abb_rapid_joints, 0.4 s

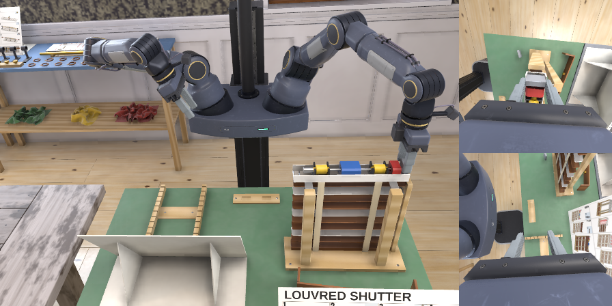R joints 60 51 104 106 136 -84 -40, 390 -157 404, 0 47 -88, 100 0 0, 50. L joints 6 47 -28 44 2 84 65, 591 432 344, -1 0 -100, 100 0 -1, 40. Torso joints 585. Base. Camera 1456 75 1019, -80 -9 -59, -7 100 -7
T_ROB_R: MoveAbsJ [60.3,50.7,103.9,106.2,136.0,-83.8,-39.6], vmax, fine, tool0;
T_ROB_R: g_MoveTo 49.6;
T_ROB_L: MoveAbsJ [5.8,47.3,-28.5,43.8,2.4,84.1,65.5], vmax, fine, tool0;
T_ROB_L: g_MoveTo 39.6;
Set_torso [584.6];
Set_base [0.0,0.0,0.0];

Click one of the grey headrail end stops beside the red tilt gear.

T_ROB_R: MoveAbsJ [60.2,50.7,103.7,106.1,136.0,-83.8,-39.6], vmax, fine, tool0;
T_ROB_L: MoveAbsJ [6.1,47.8,-28.4,44.8,2.5,82.6,65.4], vmax, fine, tool0;
T_ROB_L: g_MoveTo 29.7;
Set_base [0.0,-0.2,0.0];
